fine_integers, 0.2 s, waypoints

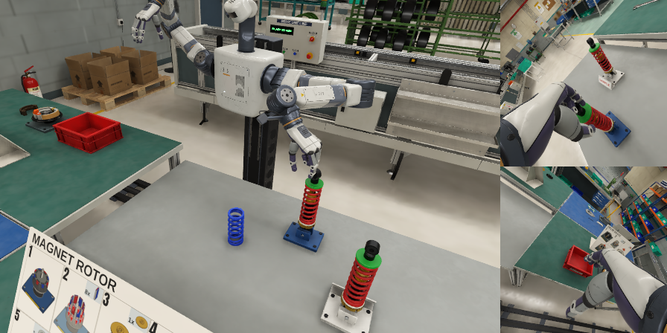R 287 -350 509, 0 0 -100, 100 0 0, 96, tips 15 -12 123, 21 106 124, 4 106 125, -13 107 122, -28 104 102. L 461 535 279, 1 9 -100, -16 -98 -9, 28, tips 15 -16 125, 15 -75 125, 6 -43 75, -10 -40 66, -21 -39 59. Base. Camera 1177 845 783, -69 -48 -55, -60 80 4
28727,-34990,50919,22218,22210,17,9600,1493,-1204,12306,2112,10566,12424,394,10633,12532,-1255,10669,12162,-2809,10438,10221,46064,53545,27895,-30411,2438,-49,2830,1499,-1596,12462,1519,-7535,12528,582,-4316,7455,-1011,-4004,6595,-2110,-3944,5918,0,0,0

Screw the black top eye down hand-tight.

28673,-34907,50957,22214,22204,11,9600,1492,-1200,12307,2112,10562,12425,393,10631,12533,-1256,10666,12164,-2810,10436,10223,44808,56349,27889,-31026,2484,-71,1949,1499,-2296,12362,1519,-6835,12428,575,-4319,7378,-1014,-3989,6567,-2154,-3942,5851,1,14,0
